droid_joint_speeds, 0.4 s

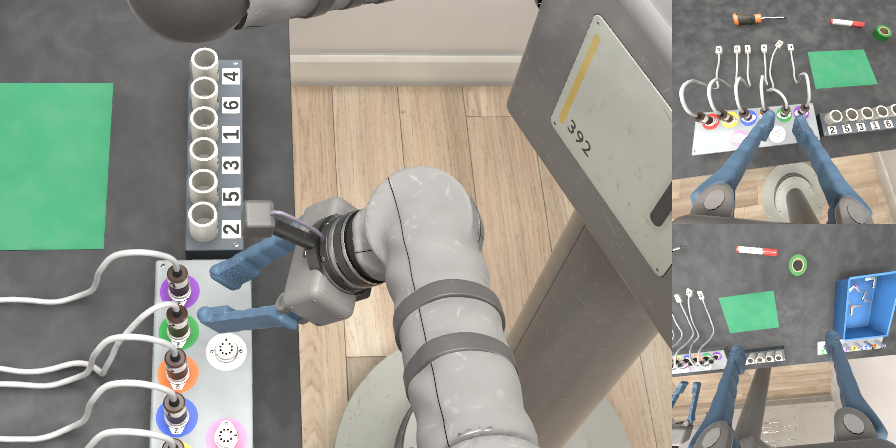R joints 101 -8 71 88 22 143 62, 461 -525 321, 0 0 -100, -38 -93 0, 124. L joints 106 14 -107 129 -152 79 -113, 433 -96 155, 53 -38 -76, -62 -78 -5, 29. Camera 591 301 1097, -27 -39 -88, -89 46 6

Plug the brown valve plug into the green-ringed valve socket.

[0.00, 0.00, 0.00, 0.00, 0.00, 0.00, 0.00, 0.00, 0.13, 0.08, 0.10, 0.15, 0.14, 0.06, 0.00, 0.77]
